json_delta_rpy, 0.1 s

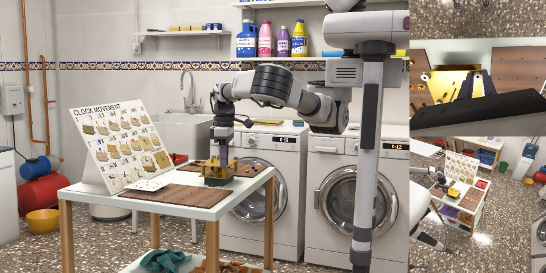R 560 49 79, 0 0 -100, -17 99 0, 21. Base. Camera 53 1457 403, 37 -91 -16, -93 -38 0

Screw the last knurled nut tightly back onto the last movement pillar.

{"arm": {"position": {"x": 0.1, "y": -0.4, "z": -0.3}, "rotation": {"roll": -0.2, "pitch": -0.1, "yaw": 12.4}}}
